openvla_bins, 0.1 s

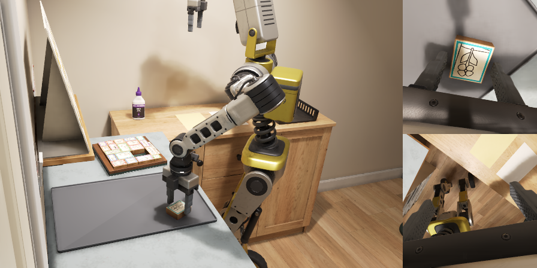R -29 -481 1750, -7 90 42, 31 -38 87, 110. L -70 222 1221, -7 90 42, 75 33 -58, 64. Base. Camera 756, 7 -90 -42

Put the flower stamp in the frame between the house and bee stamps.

128 128 128 128 128 128 255 128 128 128 128 128 128 97 128 128 128
